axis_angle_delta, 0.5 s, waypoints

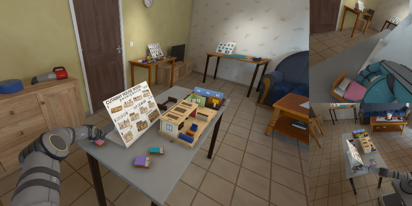R 565 -431 11, 39 5 -92, 12 -99 0, 40, tips 13 15 104, 20 67 105, 5 68 105. Base. Camera -118 -38 637, 51 -73 -46, -81 -58 2

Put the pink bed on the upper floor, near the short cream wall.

position: 0.0 0.0 -0.5; rotation: -0.40 -0.90 -0.18 0.1; gripper: 3.4; thumb: 0.0 0.1 0.0; index: 0.0 -0.8 0.0; middle: 0.0 -0.7 0.0
base: 0.0 0.0 0.0
